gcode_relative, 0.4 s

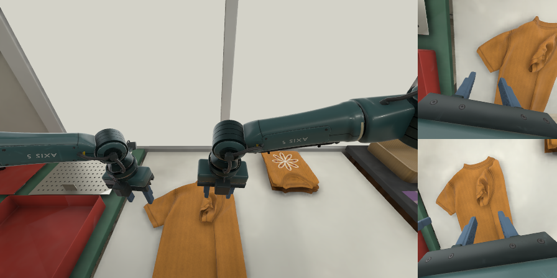R 438 -24 954, 20 7 -98, 0 -100 -7, 47. L 457 200 907, 9 -7 -99, -15 -99 6, 51. Base. Head 0 35. Camera 117 0 1357, 82 0 -57, 0 -100 0

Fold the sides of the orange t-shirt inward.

T1 G91 G1 X-33.6 Y30.1 Z-10.6 A-1.3 B2.1 C0.0 S47.1
T2 G91 G1 X12.5 Y5.7 Z-9.0 A0.0 B1.3 C-0.4 S51.2
